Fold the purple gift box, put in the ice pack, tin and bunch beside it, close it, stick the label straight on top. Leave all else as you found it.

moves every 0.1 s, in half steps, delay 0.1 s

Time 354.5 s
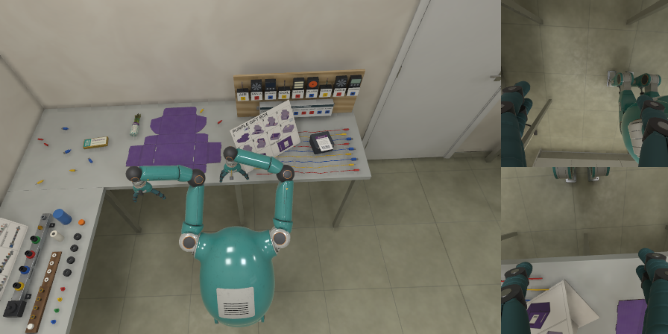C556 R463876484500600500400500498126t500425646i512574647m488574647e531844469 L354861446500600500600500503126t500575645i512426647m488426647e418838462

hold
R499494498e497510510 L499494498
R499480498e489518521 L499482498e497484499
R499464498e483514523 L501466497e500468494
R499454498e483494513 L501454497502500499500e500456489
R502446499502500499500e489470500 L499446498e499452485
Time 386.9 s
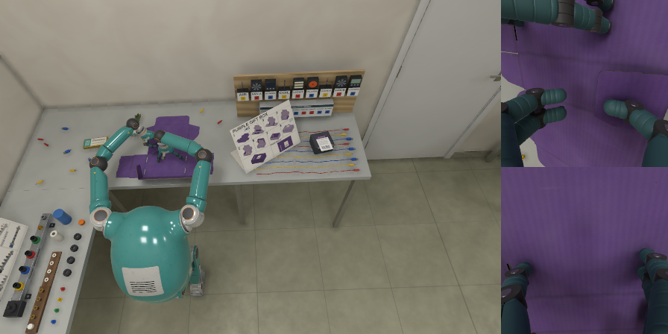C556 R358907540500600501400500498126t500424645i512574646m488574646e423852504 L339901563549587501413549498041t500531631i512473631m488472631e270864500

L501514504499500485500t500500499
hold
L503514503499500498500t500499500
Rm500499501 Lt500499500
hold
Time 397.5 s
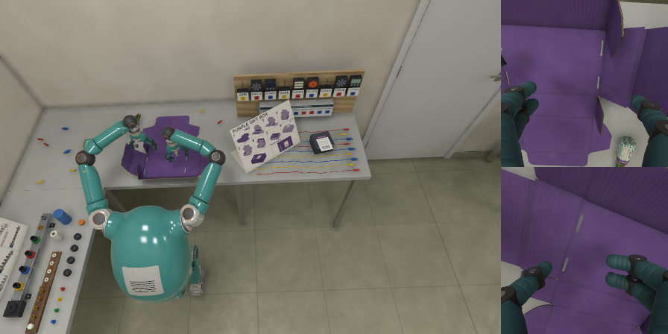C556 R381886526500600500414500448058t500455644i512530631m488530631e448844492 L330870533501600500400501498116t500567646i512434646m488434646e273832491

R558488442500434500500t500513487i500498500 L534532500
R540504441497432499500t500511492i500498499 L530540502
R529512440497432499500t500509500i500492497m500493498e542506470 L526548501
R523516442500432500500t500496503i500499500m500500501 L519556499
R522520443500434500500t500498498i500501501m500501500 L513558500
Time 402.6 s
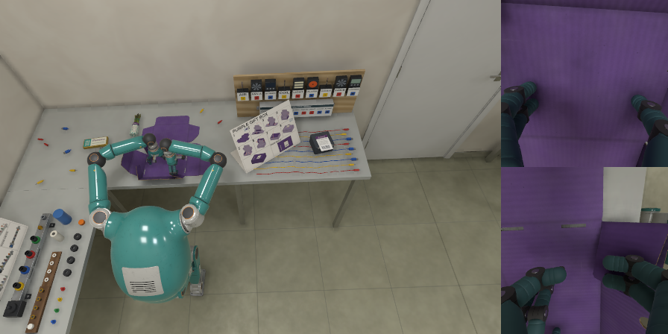C556 R372899517500600500503500400039t500471630i512528630m488528631e442852498 L343905533500600501400500497117t500568646i512434646m488434646e277847498

R500502506
R503494525 Lt500491502m500502501
R508484544500502500500
R521472558500506500500 L498536501i500500501
R539462565500514500500 Lm500502501
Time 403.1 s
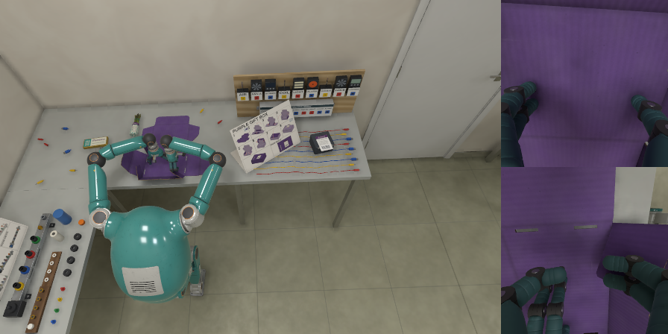C556 R374895524500600500500500400040t500471630i512528630m488528631e442852498 L343905533500600501400500497117t500568645i512433646m488434646e277847498

R559456557498530501500
R573458541496544501500m500499500
R569468530492554503500e532482477
R558482525491560503500
R545500528491562503500 Li500501501
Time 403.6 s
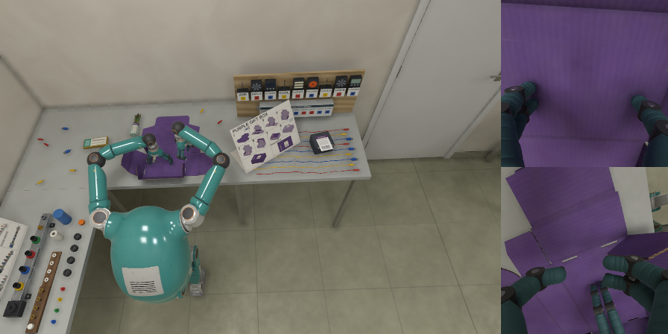C556 R391885535497600495459494409039t500471629i512528630m488528631e448848494 L343905533501600501400501497117t500567645i512433647m488434647e277847498

R537516536492562503500
R526530546493562505500
R516542556496562506500 Lt500491502
R511550560498562505500e495514508 Lm500503501
R508552563498562505500
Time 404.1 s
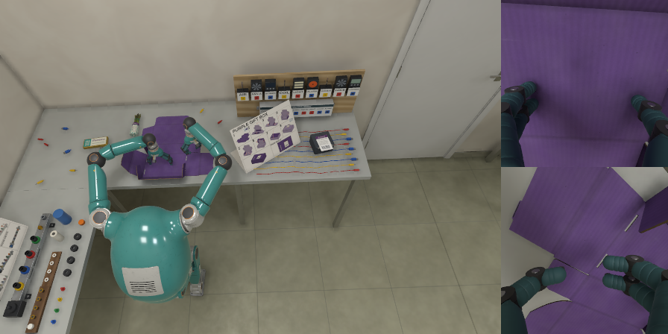C556 R397893547488599494416487448039t500471629i512528630m488528631e449852494 L343905533501600501400501497117t500568645i512433647m488434647e277847498

R508552561498560505500
R510554560498560505500
R508550550497550503500 Li500502500
R506548538499538503500
R502542523501522502500
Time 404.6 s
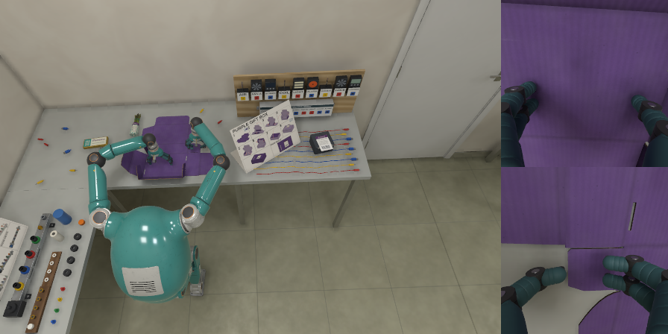C556 R399906560483599499402483495039t500471629i512528630m488528631e446859498 L343905533501600501400501497117t500568645i512434646m488434647e277847498

R502532510 Lt500490503
R500520504
Li500502501
hold
hold
R492506503
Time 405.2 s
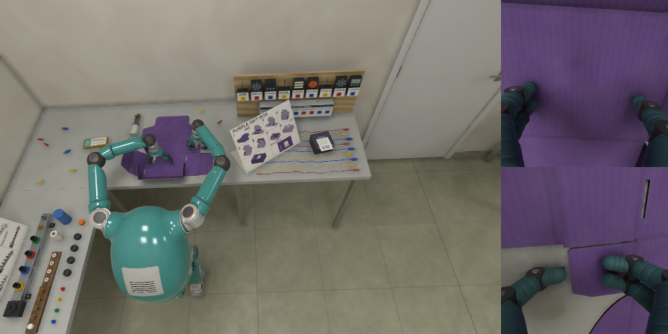C556 R399910561483598500402483498039t500472629i512528630m488528631e447861498 L343905533501600502400501497117t500568645i512434646m488434647e277847498

R486506503t500499501 Lt500489502
R482506502
R484506502 Lt500489503
R485502501
R488496502t500503501
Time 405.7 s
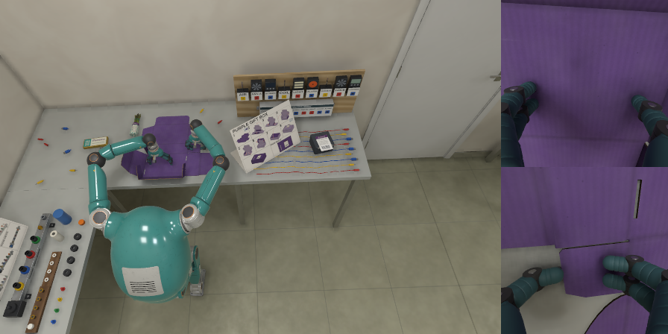C556 R396910561483599500401483498043t500467630i512528630m488528631e445861499 L343905533501600501400501497117t500568645i512434646m488434647e277847498

R488484502t500505500e492484501 Lm500503500
R486470503t500506499
R479458501t500508498 Lt500488503
R471454502t500509497 Li500502502
R460454502t500510497 Lm500502501
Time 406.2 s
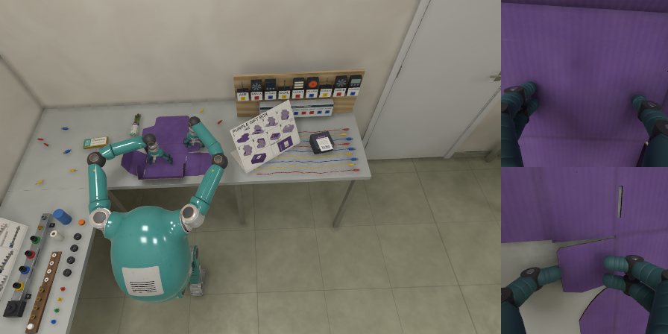C556 R394901561483599500401483499045t500465631i512528630m488528631e442856499 L343905533501600501400501497117t500568645i512434646m488435646e277847498

R451458501t500511496
R441468501t500512497
R439480501 Lm500501501
R439492501t500507500
R445500501t500502502 Li500503501m500501501
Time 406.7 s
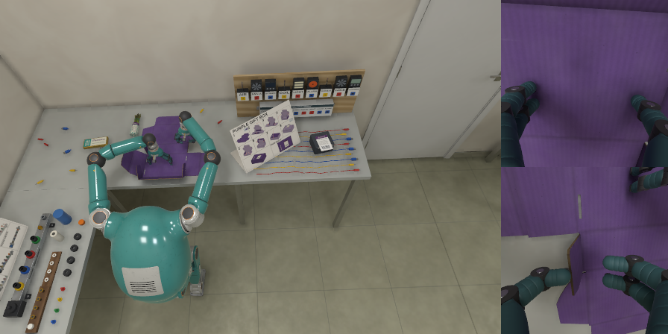C556 R381891561483599500402483498032t500479625i512528630m488528631e432852502 L342905533501600501400501497116t500567646i512433647m488435647e277847498

R449506502t500498503
R451512501t500495504e469498507 Lt500488502m500501500
R451522501497500510500t500493505e482506504
R449532502499500520500t500492505
R456532503500498528500t500494502 Li500504501m500501501
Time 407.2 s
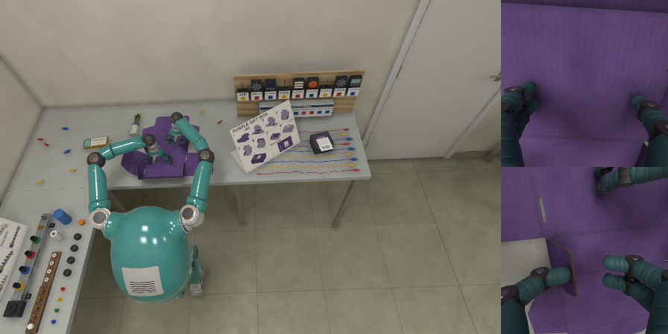C556 R367895560476597500403476498037t500474630i512528630m488528631e426854503 L342905533500600501400501497116t500567645i512433647m488434646e277847498

R469532503499498532500t500496501 Li500505501
R480532503500500534500t500497500 Lt500489503
R486530503499500532500
R491526503498500530500 Li500505501
R493524505500500528500
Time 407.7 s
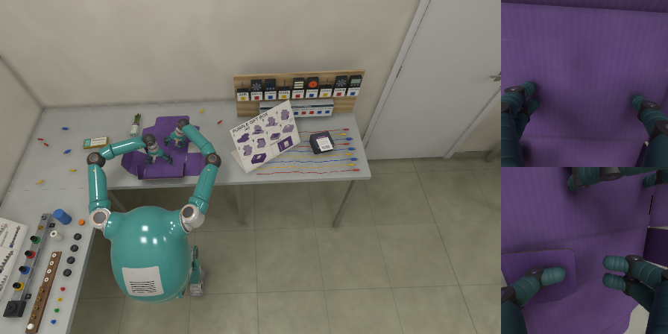C556 R361902560449586499414449498041t500469631i512528630m488528631e435865503 L342905533501600502400501497116t500567645i512434647m488435647e277847498

R498516505500500517500t500500499
Rt500501499 Lm500499500
Lm500499500
R497510503498500501500t500501500
R497506503497500499500
R501496504499500485500t500501500 L500540500i500505501
